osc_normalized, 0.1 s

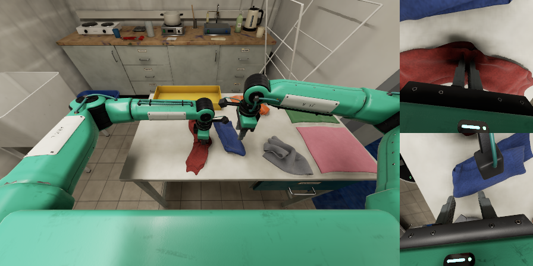R 481 -169 985, 1 0 -100, 100 -3 1, 44. L 509 -19 877, 0 -1 -100, -100 7 0, 7. Base. Head 0 52. Camera 130 -1 1426, 62 0 -79, 0 -100 0

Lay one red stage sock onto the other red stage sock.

[0.000, 0.000, 0.000, 0.000, 0.000, 0.000, 0.20, 0.013, 0.006, 0.037, 0.000, 0.000, 0.000, 0.90, 0.000, 0.000, 0.000, 0.000, 0.000]
